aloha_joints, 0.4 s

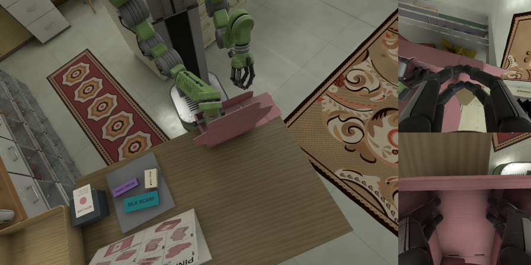R joints -14 26 61 23 56 -143 -111, 606 -65 897, 0 0 -100, -100 -1 0, 87, tips 18 -52 147, 18 51 146, -18 52 146, -18 -53 146. L joints -7 -16 66 96 80 -164 5, 499 127 976, 47 -14 -87, -13 97 -22, 0, tips 18 4 146, 18 -9 146, -18 -6 146, -18 6 146. Torso joints 613. Base. Camera 966 -162 1771, -39 3 -92, 37 92 -13
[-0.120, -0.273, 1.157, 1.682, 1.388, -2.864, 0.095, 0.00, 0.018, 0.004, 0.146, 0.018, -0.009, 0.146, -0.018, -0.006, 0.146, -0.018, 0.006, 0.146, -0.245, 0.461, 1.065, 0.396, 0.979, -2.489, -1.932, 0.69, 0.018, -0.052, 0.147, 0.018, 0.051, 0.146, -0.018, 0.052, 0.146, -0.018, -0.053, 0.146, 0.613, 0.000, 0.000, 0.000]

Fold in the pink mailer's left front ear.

[-0.276, -0.398, 0.926, 1.890, 0.893, -2.516, -0.177, 0.00, 0.018, 0.002, 0.145, 0.018, -0.005, 0.144, -0.018, -0.002, 0.144, -0.018, 0.002, 0.144, -0.246, 0.444, 1.040, 0.419, 0.957, -2.463, -1.947, 0.66, 0.018, -0.052, 0.147, 0.018, 0.047, 0.148, -0.018, 0.054, 0.147, -0.018, -0.049, 0.148, 0.613, 0.000, 0.000, 0.000]
